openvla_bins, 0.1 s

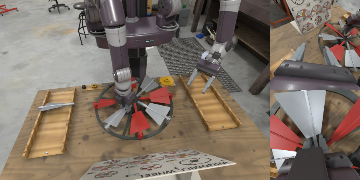R -47 90 747, 2 70 71, -80 -42 43, 28. L 283 -14 674, -51 86 4, -75 -46 48, 62. Base. Camera 672, -2 -70 -71

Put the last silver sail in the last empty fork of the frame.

128 123 123 128 128 128 76 128 128 128 128 128 128 169 128 128 128
